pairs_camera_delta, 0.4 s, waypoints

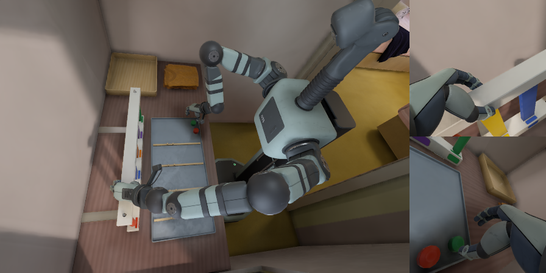R -69 -111 1084, -19 50 84, -77 -61 19, 55, tips 12 6 105, 20 73 105, 5 73 106, -8 34 55. L -274 165 666, -30 3 95, 95 4 30, 38, tips 13 -11 104, 19 -61 105, 6 -61 106, -9 -36 47. Base. Camera 1727, 19 -50 -84

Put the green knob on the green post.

R: position x=+7 y=+11 z=+22 rotation rx=-0.1 ry=+0.0 rz=+0.0 grip=-1 thumb thumb_x=+0 thumb_y=+0 thumb_z=+0 index index_x=+1 index_y=+0 index_z=+0 middle middle_x=+0 middle_y=+0 middle_z=+0 ring ring_x=+0 ring_y=+0 ring_z=+0 | L: position x=+0 y=+0 z=+1 rotation rx=-0.4 ry=+0.1 rz=+0.0 grip=-15 thumb thumb_x=+1 thumb_y=-29 thumb_z=-7 index index_x=-2 index_y=+15 index_z=-4 middle middle_x=-1 middle_y=+14 middle_z=-5 ring ring_x=+0 ring_y=+1 ring_z=+0 | base forward=+0 left=+0 turn_left=+0.0
